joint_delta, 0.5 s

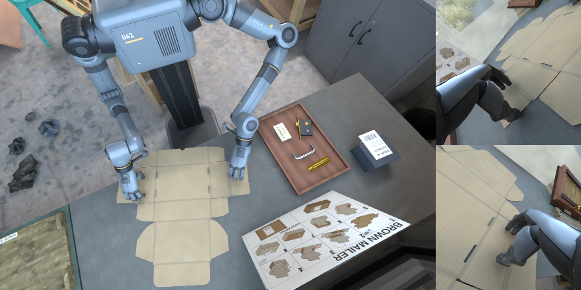R joints -7 13 -14 115 -6 -77 33, 486 -254 823, -8 3 -100, 96 -28 -8, 60, tips 17 9 124, 27 85 125, 6 85 125, -16 85 121. L joints 27 64 -66 111 14 -28 54, 537 157 823, 14 -8 -99, -85 50 -16, 60, tips 17 -9 124, 27 -85 125, 6 -85 125, -16 -86 121. Torso joints 693. Base. Camera 770 68 1690, -38 5 -92, 30 95 -7

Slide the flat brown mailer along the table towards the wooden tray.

R500507489501496495516499t500500500i500500500m500499500r500500500 L506506496495517512485501t498500500i500500500m500500500r500500500 B500500500
